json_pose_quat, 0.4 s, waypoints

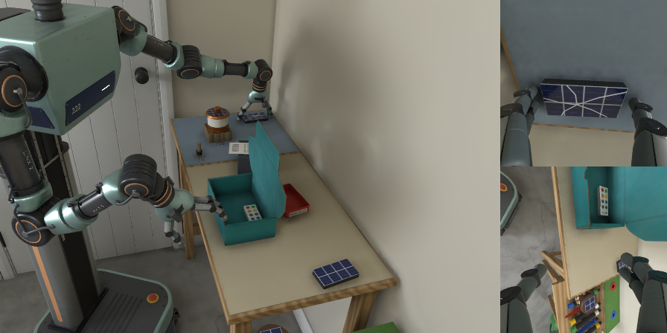R 474 -156 152, 41 39 -82, 73 40 55, 107, tips 0 -63 145, 12 61 147, -12 61 147. L 407 724 18, -13 18 -97, -82 -57 0, 126, tips 0 75 145, 12 -74 147, -12 -74 147. Base. Camera 744 -859 836, -18 81 -56, 97 24 4
{"right": {"position": [0.474, -0.156, 0.152], "rotation": [0.087, 0.467, 0.833, 0.284], "gripper": 0.107, "thumb": [0.000, -0.063, 0.145], "index": [0.012, 0.061, 0.147], "middle": [-0.012, 0.061, 0.147]}, "left": {"position": [0.407, 0.724, 0.018], "rotation": [0.052, -0.880, 0.461, 0.100], "gripper": 0.126, "thumb": [0.000, 0.075, 0.145], "index": [0.012, -0.074, 0.147], "middle": [-0.012, -0.074, 0.147]}, "base": [0.000, 0.000, 0.000]}

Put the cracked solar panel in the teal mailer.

{"right": {"gripper": 0.108}, "left": {"position": [0.408, 0.723, 0.018], "gripper": 0.120, "thumb": [0.000, 0.069, 0.146], "index": [0.012, -0.068, 0.147], "middle": [-0.012, -0.067, 0.147]}}
